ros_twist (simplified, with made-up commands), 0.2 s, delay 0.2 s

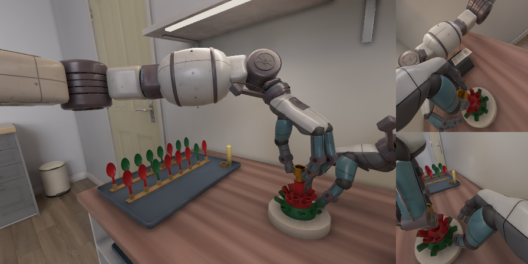R 857 -46 43, -44 37 -82, 66 75 -1, 41, tips 22 27 153, 34 88 154, 9 89 154. L 792 -28 130, 1 -1 -100, 15 99 0, 21, tips 22 -36 153, 34 -77 154, 9 -77 154. Base. Camera 348 -147 323, 70 68 -23, 68 -73 -7

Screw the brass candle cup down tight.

right_twist: {linear: {x: 0.000, y: 0.000, z: 0.000}, angular: {x: 0.00, y: 0.00, z: 0.00}}
right_gripper: {position: 0.042}
right_thumb: {thumb_x: 0.000, thumb_y: 0.000, thumb_z: 0.000}
right_index: {index_x: 0.000, index_y: 0.000, index_z: 0.000}
right_middle: {middle_x: 0.000, middle_y: 0.000, middle_z: 0.000}
left_twist: {linear: {x: 0.000, y: 0.000, z: 0.000}, angular: {x: 0.01, y: 0.00, z: 0.40}}
left_gripper: {position: 0.028}
left_thumb: {thumb_x: 0.000, thumb_y: 0.022, thumb_z: 0.004}
left_index: {index_x: 0.000, index_y: -0.019, index_z: 0.000}
left_middle: {middle_x: -0.001, middle_y: -0.024, middle_z: 0.000}
cmd_vel: {linear: {x: 0.000, y: 0.000}, angular: {z: 0.00}}
